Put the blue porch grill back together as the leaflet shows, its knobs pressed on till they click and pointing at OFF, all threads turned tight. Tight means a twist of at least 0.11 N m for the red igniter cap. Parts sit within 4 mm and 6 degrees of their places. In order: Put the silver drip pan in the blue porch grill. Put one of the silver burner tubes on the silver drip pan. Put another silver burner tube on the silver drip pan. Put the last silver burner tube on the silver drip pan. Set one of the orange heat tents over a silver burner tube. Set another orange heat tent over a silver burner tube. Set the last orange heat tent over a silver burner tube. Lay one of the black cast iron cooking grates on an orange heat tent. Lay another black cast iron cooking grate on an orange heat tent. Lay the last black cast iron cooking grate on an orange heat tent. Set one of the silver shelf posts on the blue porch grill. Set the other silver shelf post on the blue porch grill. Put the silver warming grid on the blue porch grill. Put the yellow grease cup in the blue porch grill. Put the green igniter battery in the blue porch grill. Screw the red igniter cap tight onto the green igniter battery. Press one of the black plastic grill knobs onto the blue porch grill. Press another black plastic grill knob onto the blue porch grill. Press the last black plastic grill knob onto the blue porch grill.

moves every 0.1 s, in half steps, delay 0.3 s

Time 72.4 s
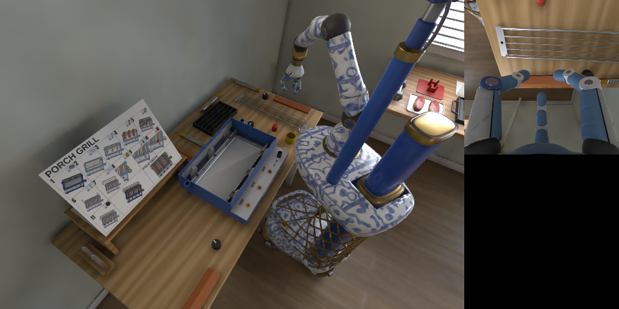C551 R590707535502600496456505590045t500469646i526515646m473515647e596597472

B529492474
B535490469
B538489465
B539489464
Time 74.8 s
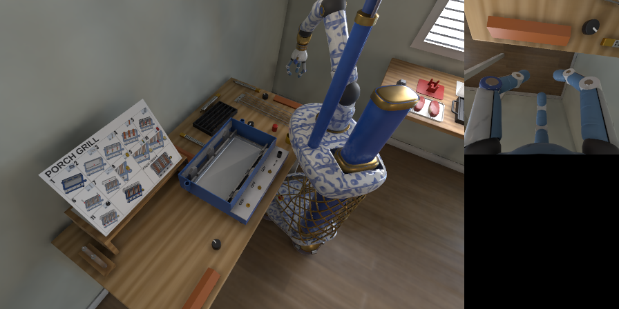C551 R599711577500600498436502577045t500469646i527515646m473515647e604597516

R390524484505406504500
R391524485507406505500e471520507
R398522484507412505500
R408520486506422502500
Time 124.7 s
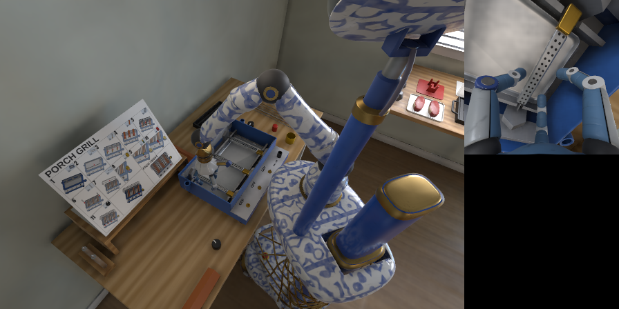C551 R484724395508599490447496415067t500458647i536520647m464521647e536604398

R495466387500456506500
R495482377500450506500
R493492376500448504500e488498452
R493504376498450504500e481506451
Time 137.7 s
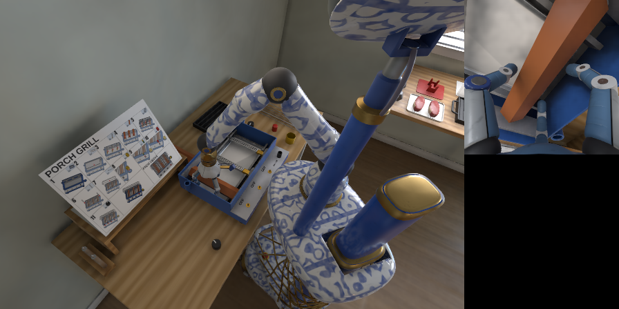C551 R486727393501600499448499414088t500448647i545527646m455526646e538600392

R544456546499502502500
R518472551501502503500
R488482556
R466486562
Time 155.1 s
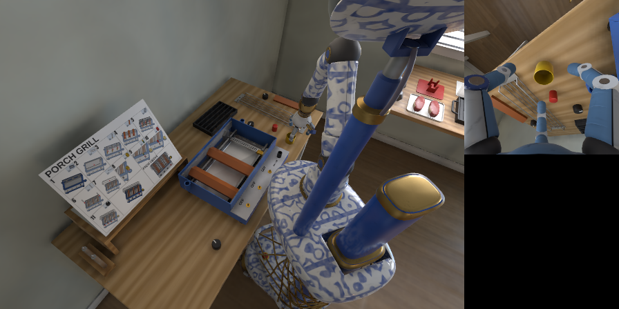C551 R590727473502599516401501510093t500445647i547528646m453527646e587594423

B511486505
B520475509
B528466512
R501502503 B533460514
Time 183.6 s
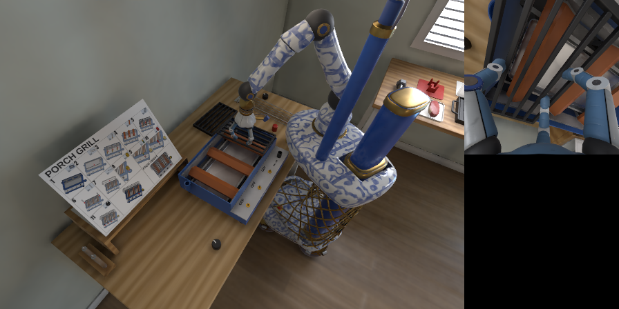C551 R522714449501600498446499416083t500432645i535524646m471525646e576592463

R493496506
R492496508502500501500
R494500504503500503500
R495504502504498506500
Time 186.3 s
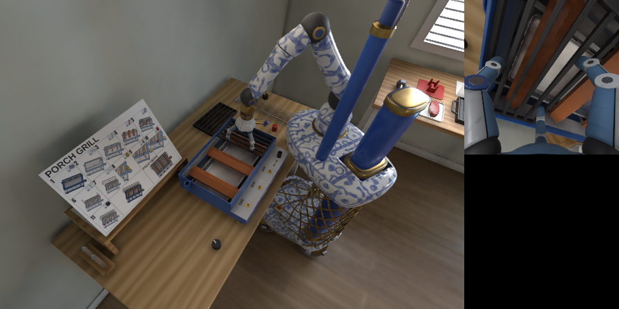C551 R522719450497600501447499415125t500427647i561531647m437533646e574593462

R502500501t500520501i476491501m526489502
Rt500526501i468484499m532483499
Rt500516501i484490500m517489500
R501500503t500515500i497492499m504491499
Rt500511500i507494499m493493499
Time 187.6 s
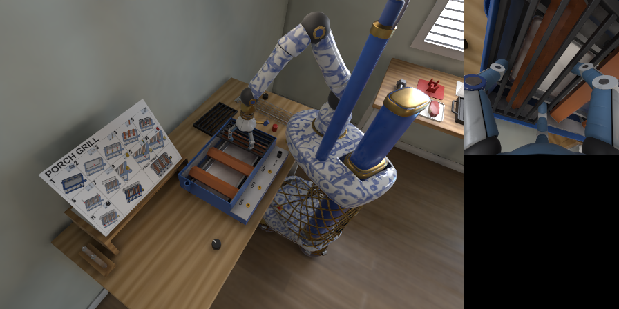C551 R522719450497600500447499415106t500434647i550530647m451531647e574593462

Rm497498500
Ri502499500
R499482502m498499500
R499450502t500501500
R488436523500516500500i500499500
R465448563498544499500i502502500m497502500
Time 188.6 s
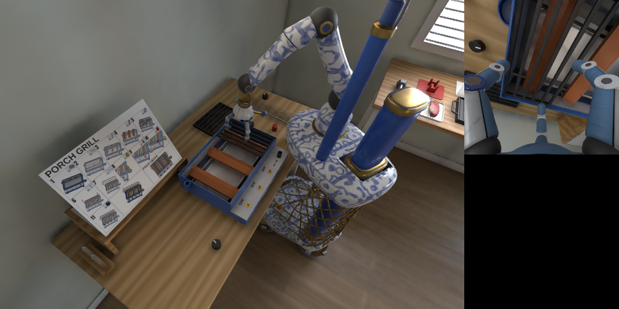C551 R517708460497600500430498429112t500435647i555531647m445532647e579590464

R439528611500572500500
R440540607500570500500
R442554604502568501500
R447568597502564501500
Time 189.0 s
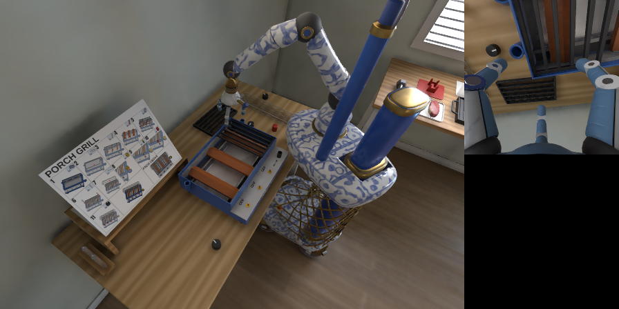C551 R504710484499600500403499476120t500431647i559534647m441534647e570597471

R450578590501560503500
R451586586501556503500
R459580574501548503500
R468564556504536502500
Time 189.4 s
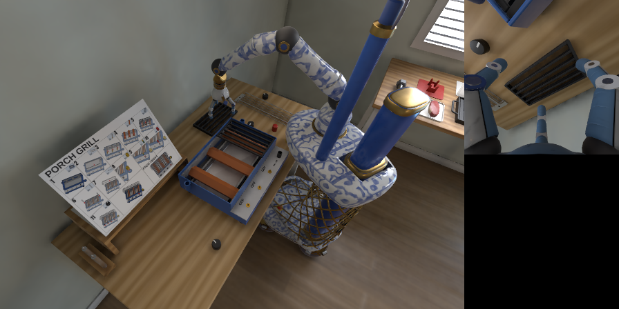C551 R490725508500600500405500531120t500431647i559534647m441534647e554618482

R479542535504524502500
R488522519501512503500
R494510508
hold
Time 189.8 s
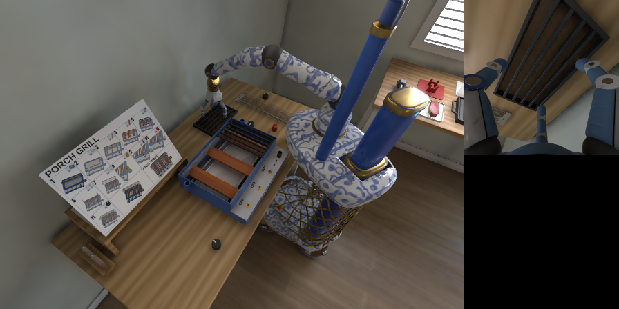C551 R483738521501600501418500557121t500431647i559534647m441534647e547637488

hold
hold
R501500498500502500500
hold
R502500501500500500500
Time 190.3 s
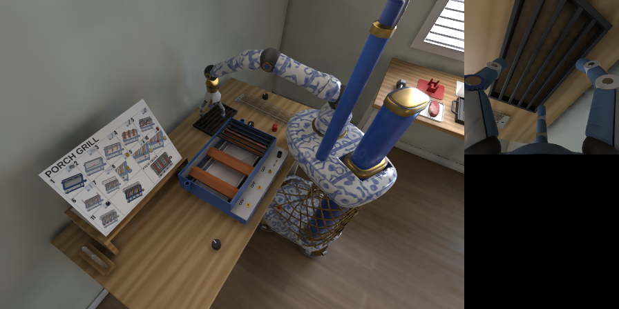C551 R482740522500600501419499558121t500431647i559534647m441534647e546639489

hold
R500498500
R501508498
R502524496
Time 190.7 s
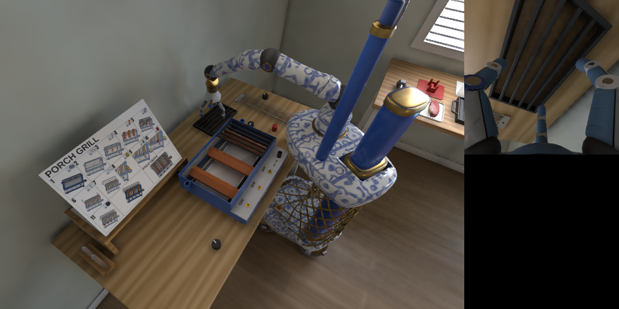C551 R482740522500600501419499559121t500431647i559534647m441534647e546639489

R501534498
R498536499
R500528500
R500514500
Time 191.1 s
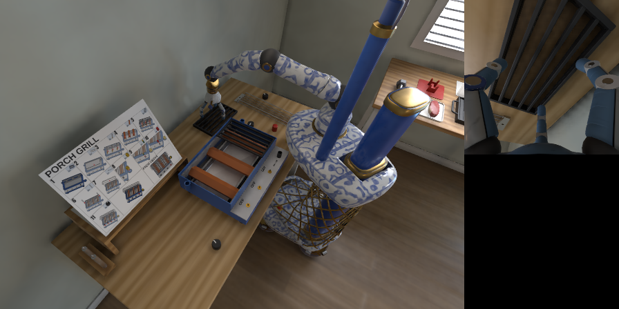C551 R483743521500600501419500559121t500431647i559534647m441534647e546641489

hold
hold
hold
Rt500506500i496498500m503498500
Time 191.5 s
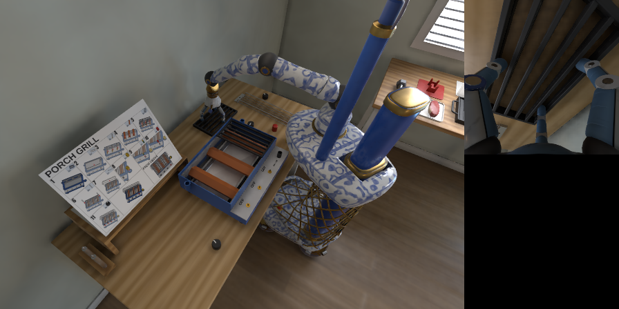C551 R482748521500600501419500559120t500431647i559534647m441534647e545644489

hold
Ri496498500m504498500
Rt500498500i496497500m504498500
Ri496497500
Ri501500500m504497500
Rm504497500
Rm504497500
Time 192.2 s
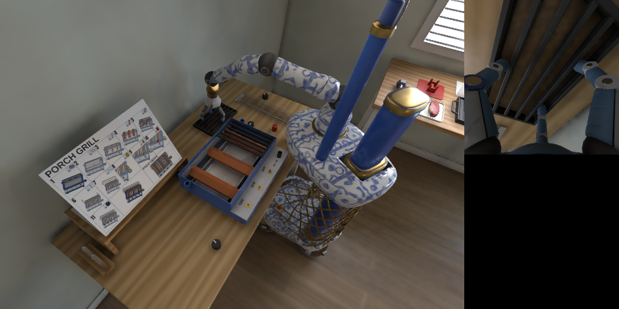C551 R482748521500600501419499559113t500434647i555532647m445533647e545644489

Rm504497500
Rm504497500
Rm504497500
Rm504497500
Rm504497500
Rm504497500
Rm504496500
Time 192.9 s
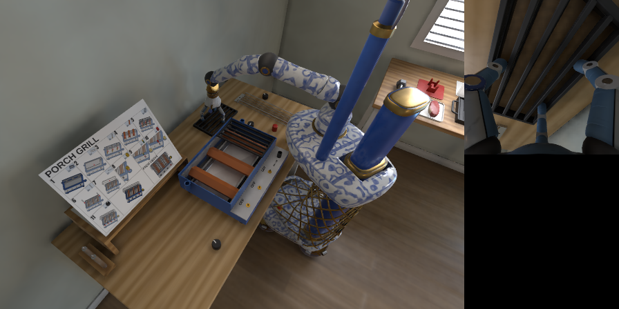C551 R482748521500600501419499559110t500432647i556532647m451529646e545644489

Rm500499500
Rt500516501i485491501m514491500
Rt500529500i469482498m529482495
Rt500538497i459476492m540475488
Rt500537496i469478493m533474488
Rt500545492i477475491m526471487
Rt500542494i486474493m516470490
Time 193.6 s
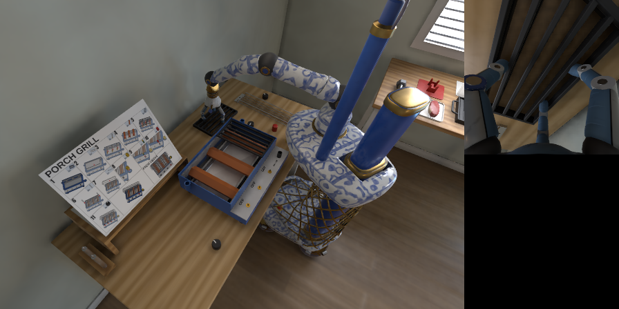C551 R482748521500600501419499559088t500435647i538529647m467528646e545644489

Rt500542494i487473493m515468490
R497498501i488473493m514467490
Ri489473493m513467490
R499498502i490473493m512467490
R499498502i491473494m511467491
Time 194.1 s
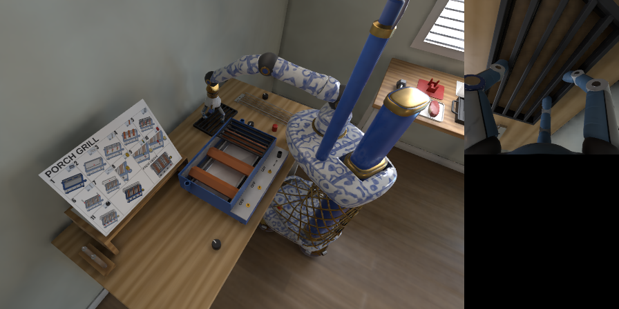C551 R482748521500600501419499559081t500434646i532527646m473527645e545644489

R499498502498500499500i492473494m510466491
R497498501i493473494m509466491
R497498501i494473494m508466491
Ri495474495m507466491
Ri496473494
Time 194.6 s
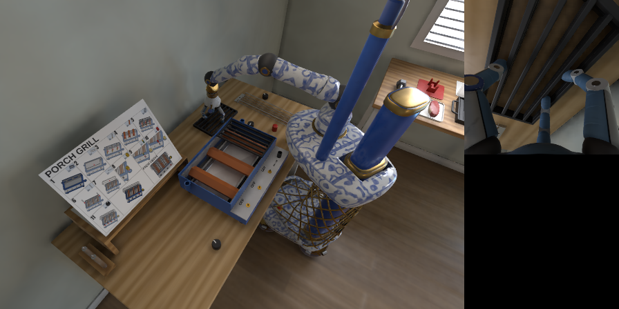C551 R482748522500600501419499559082t500433645i533526646m472525645e545645489

Ri497472494m507468492
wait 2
R500496500i476481490m524478487
R500492500
R500488500
R502486501i483477492m519473489
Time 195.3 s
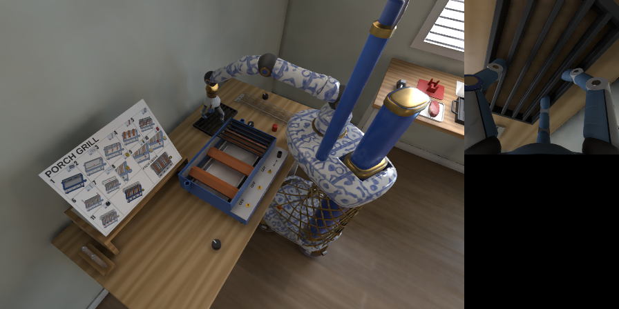C551 R481748522499600501419499559081t500432645i533525646m473525645e545645489

R502482501i485475492m515472490
R500478500
R501474498
R501468498t500542495i486475492m514471490
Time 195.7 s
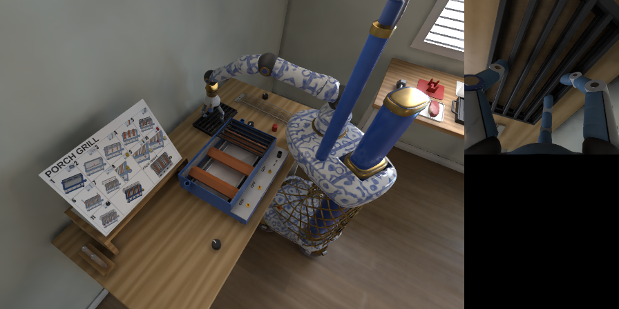C551 R481747522500600500419500559076t500434646i527527645m479528643e545645490

R500474500
R502484501
Rm513471491
Ri487474493
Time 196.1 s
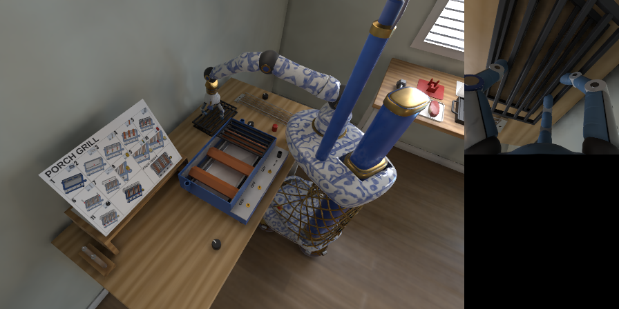C551 R481742522499600500419499559077t500434645i527527645m478527643e546641489

hold
Ri488474493m512470491
hold
hold
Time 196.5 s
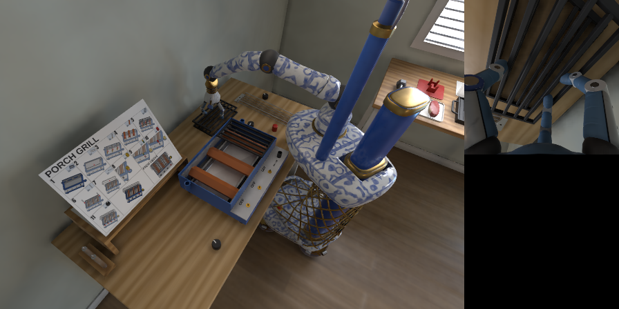C551 R481741522500600500419500559077t500434645i527527645m478527644e546641489

R501464498
R501432498i489474493m511469491
R503408499
R503402497
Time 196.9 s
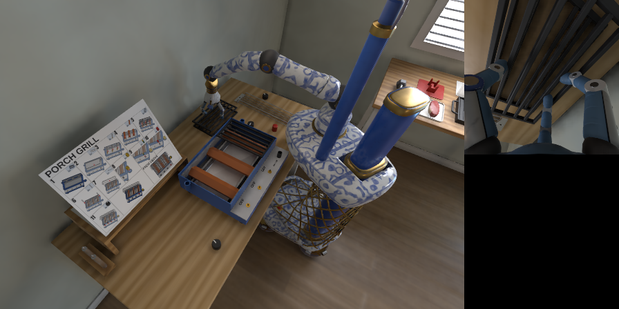C551 R481739522500600500419500559077t500434645i527527645m478527644e546639489

R506402485499496497500
R511410468499490497500i490473493m510469490
R521434444500482500500
R530458422498476499500
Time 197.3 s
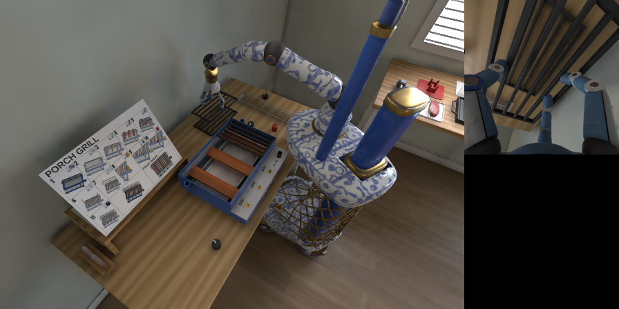C551 R482720521500600500418500558077t500434645i527527645m478527644e550628487

R532470412499472497500i491473493m509469491
R533474410499472497500e528444449
R533476410498472499500e529450451
R532478407498470499500i492473494m508469491e532454459
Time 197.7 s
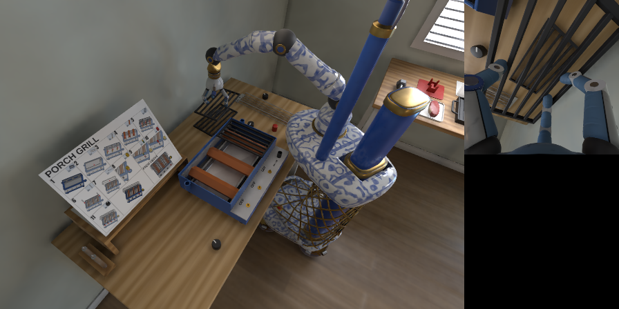C551 R487710506499600501410499543077t500434645i527526645m478526644e557613478

R531480409501468498500
R529484408501466498500
R529486408498464499500
R528490408498464499500i493473494m507468491
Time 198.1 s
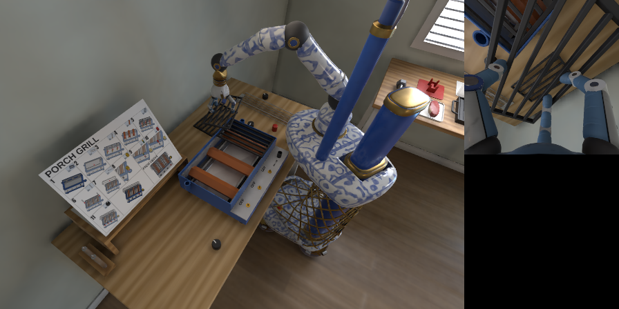C551 R494707486499600501402499522077t500433645i528526646m477526644e563602469

R522492405499462497500
R517492403501460498500
R509492404501460498500i495473494m507468491
R502492408498462499500
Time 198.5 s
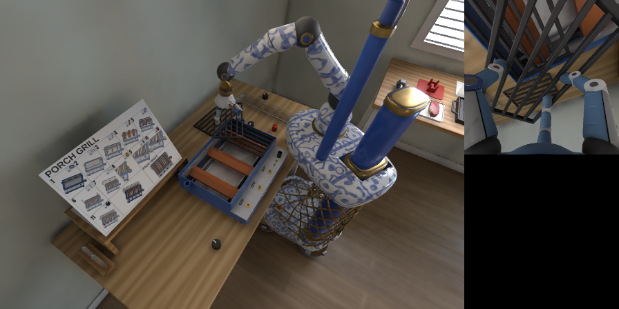C551 R500705466498600501400498494077t500433645i528526646m477526644e569597462

R496494420498468499500
R493494434501474498500
R488494434501474498500i496473494m506468491
R483494430500472500500
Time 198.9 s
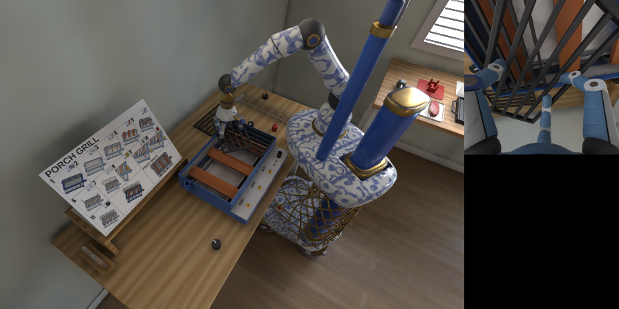C551 R501705446498600500406498467077t500433645i528525646m477525644e569597456

R482494419500468500500
R480494412500466500500
R476494406500468500500i496472494m505469492
R475494405500470500500
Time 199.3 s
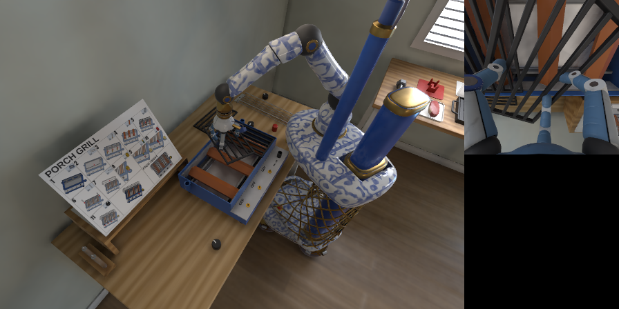C551 R498705431498600500415499447077t500432645i528525646m477525644e566600451

R474494407500470500500
R473494409502470501500
R473494409502470501500
R476498412499472502500
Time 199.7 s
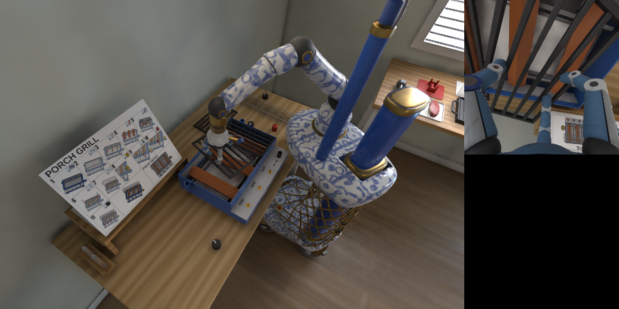C551 R492704410498600500430499429077t500432645i528525646m477525645e560608442

R484518439499480502500
R493534471
R497528492500496500500
R499512497
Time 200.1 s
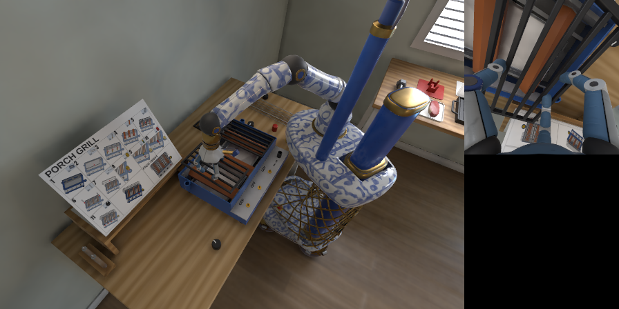C551 R487706392497600500446499416077t500432645i528525646m477525645e555618433

R500502500
hold
hold
hold
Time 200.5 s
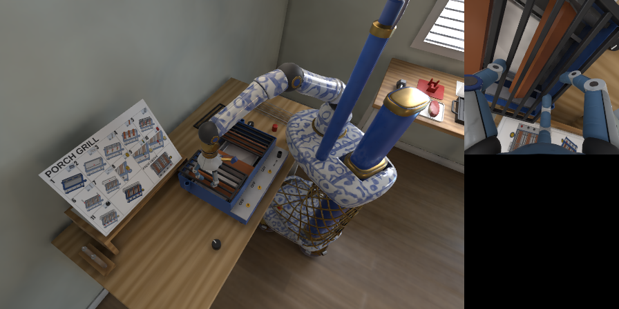C551 R487711391497600500447499415077t500432645i528525646m477525645e553622432

R502492501502500501500
hold
hold
hold
R507500499497500497500
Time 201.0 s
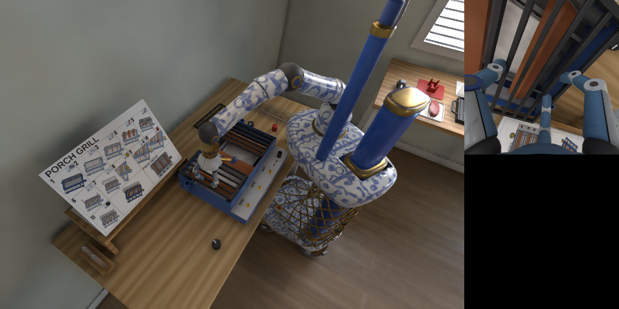C551 R486711391497600500447499415077t500432645i528525646m477525645e553621432

R510504498492502492500
R509510499
R504512502
R500506500
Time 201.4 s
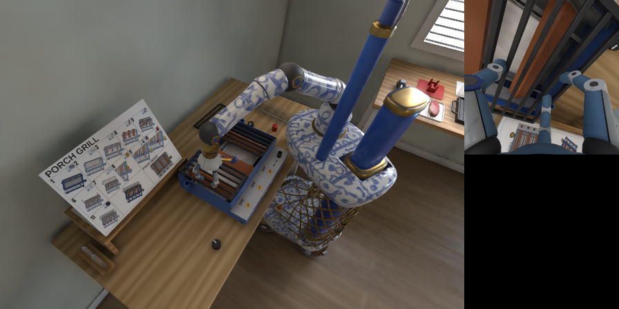C551 R487712391498600498447498415077t500432645i528525646m477525645e553622433

R496500505
R493496506
R491494505
R495498502502500501500
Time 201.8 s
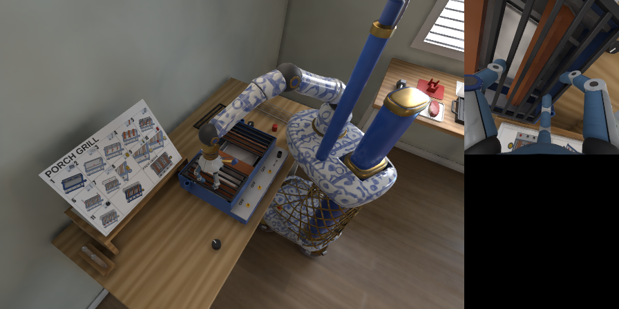C551 R487715391500600497446497416077t500432645i528525646m477525645e552623434

R499504502505500504500
R503508499504500506500
R504508495504500506500
R504508495
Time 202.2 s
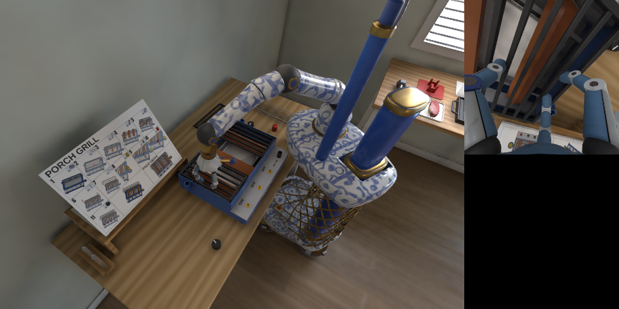C551 R486716391499600497446497416077t500432645i529524646m477525644e552624433

R504504495
R503500499
hold
hold
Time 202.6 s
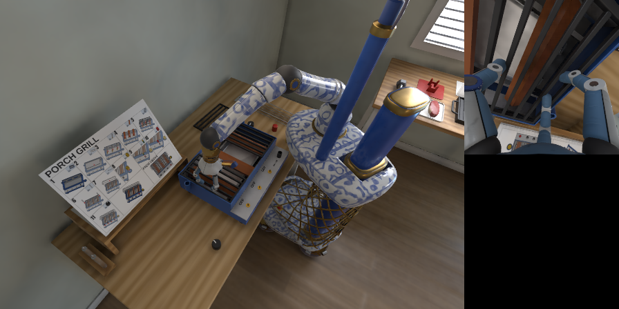C551 R486718391496600499446497416077t500432645i529524646m477525644e552623432

R502500501t500534499i495480496m505477494
Rt500511501i498495499m503494499
Rt500499500i501500500m499500500
Rt500499500i502500500m498500500
Rt500499500i502500500m498500500
R502500501t500499500i503500500m497500500
Rt500497500i508502501m491501501
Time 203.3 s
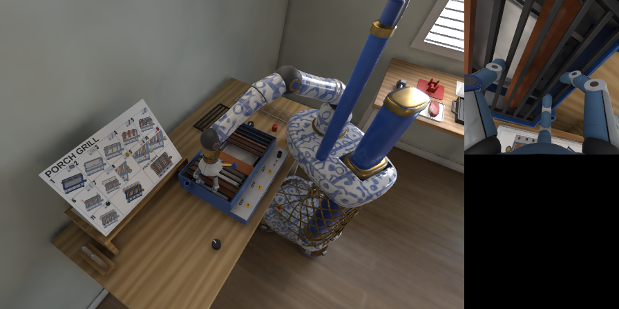C551 R487719390496600499446497416080t500430644i529526646m477526644e552624432

Rt500495501i521507500m477505501
R502498501499500502500t500493501i529509500m464512500
Rt500494501i523509499m471508500
R500500500500500500500t500493501i519508499m483505500
Rt500492499i513507498m491504499
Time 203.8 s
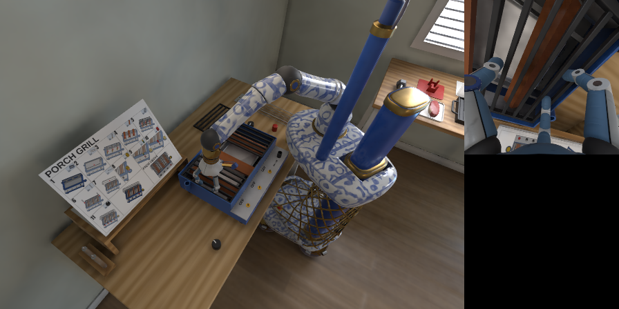C551 R487719391496600500446497416093t500426645i537528646m467528646e552624431

Rt500491498i511508498m494504500
Rt500491496m495505499
Rt500504498i501505499m499503499
Rt500510500i487498501m513496501
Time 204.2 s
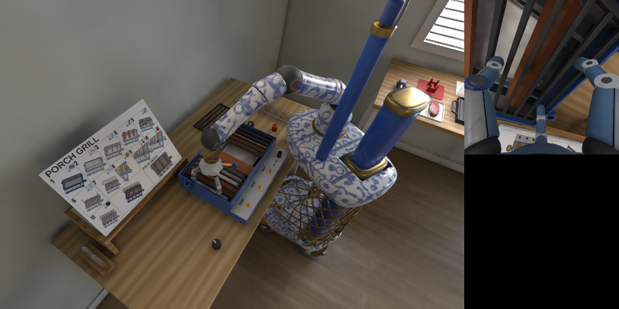C551 R487719391496600499447497416123t500426649i560530647m441532647e552623432

Rt500523501i471488500m529486500
Rt500532500i458479496m540478496
Rt500523500i476487498m524486497
R502500501t500521499i494490498m507488498
